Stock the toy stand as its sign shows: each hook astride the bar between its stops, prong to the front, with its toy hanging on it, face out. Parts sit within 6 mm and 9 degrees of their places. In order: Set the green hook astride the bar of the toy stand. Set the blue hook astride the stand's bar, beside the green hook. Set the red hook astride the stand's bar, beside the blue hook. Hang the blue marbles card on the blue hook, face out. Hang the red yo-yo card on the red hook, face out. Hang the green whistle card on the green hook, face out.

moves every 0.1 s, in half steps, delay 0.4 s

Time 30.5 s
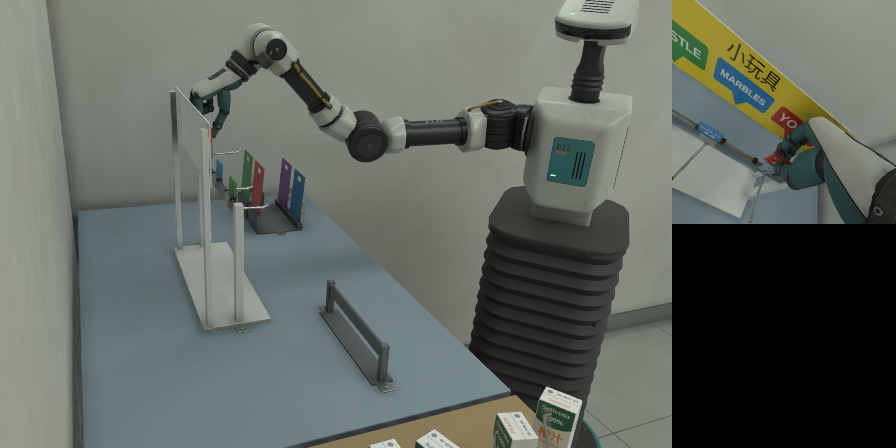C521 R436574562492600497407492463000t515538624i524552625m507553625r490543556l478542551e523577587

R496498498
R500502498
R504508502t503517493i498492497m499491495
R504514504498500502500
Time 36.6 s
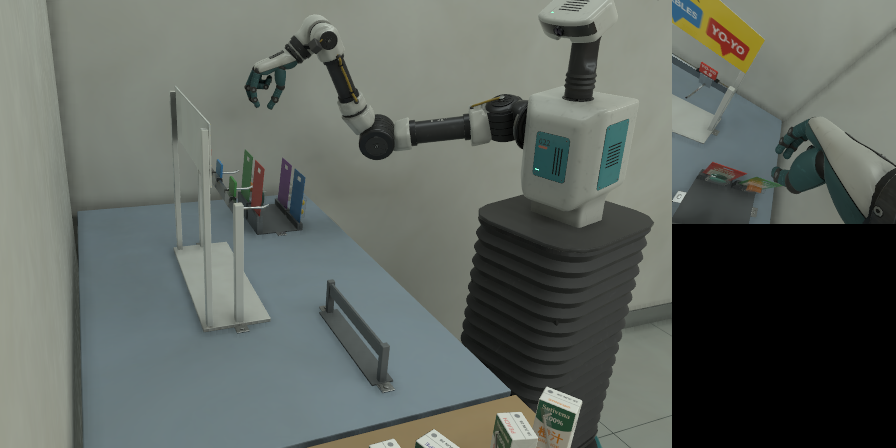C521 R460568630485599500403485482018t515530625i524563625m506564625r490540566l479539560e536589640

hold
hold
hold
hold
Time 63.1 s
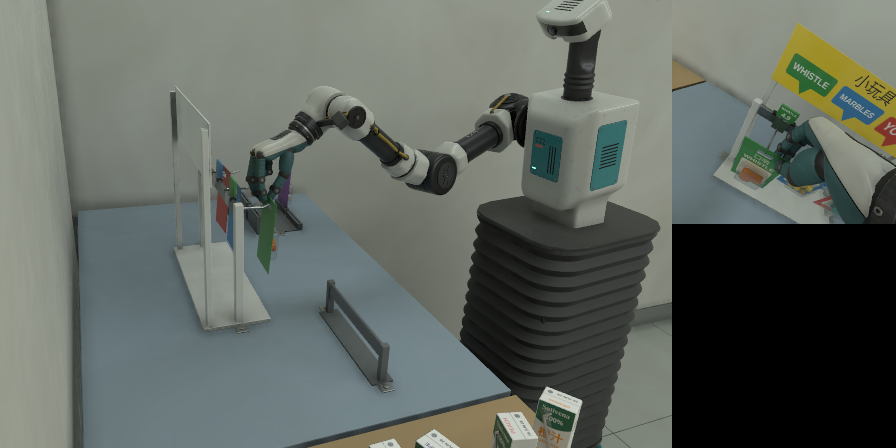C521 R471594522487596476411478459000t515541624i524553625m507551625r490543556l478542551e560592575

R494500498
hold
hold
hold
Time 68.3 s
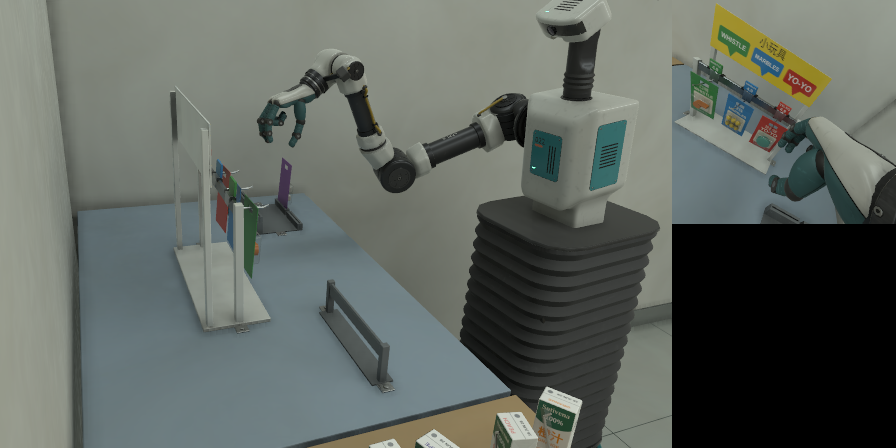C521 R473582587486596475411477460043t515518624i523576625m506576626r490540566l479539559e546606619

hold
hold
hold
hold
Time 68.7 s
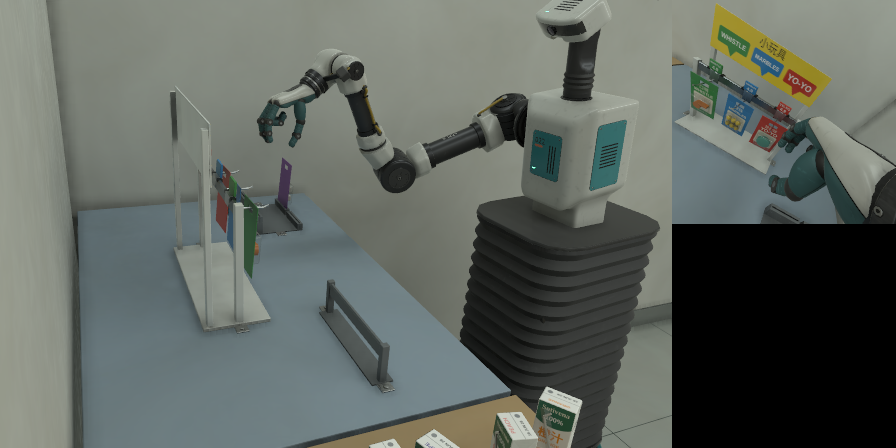C521 R473582587486596475411477460043t515518624i523576625m506576626r490540566l479539559e546606619

done
